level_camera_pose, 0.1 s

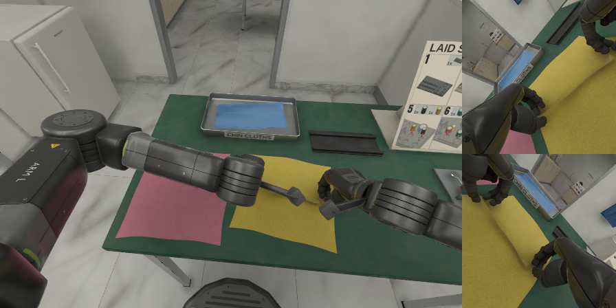R 247 503 255, 6 100 5, -13 -4 99, 0, tips 17 41 123, 25 55 125, 8 55 125, -10 43 56, -22 42 51. L 46 501 292, -7 100 5, -31 2 -95, 12, tips 15 -35 125, 24 -66 127, 6 -57 126, -10 -40 66, -21 -39 60. Base. Head 6 49. Camera 518, 0 78 62, 100 1 0
R562626314506600505487496599000t500500500i500500500m500500500r500500500l500500500 L512625323493600505469502405012t500500500i500500500m500500500r500500500l500500500 B500500500 E500500

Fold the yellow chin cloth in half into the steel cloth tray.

R562626313506600504487497599000t503530484i496484493m497484492r499500501l501499500 L511626322492600504468501405000t500494500i499503499m500506500r500499500l501499500 E501500
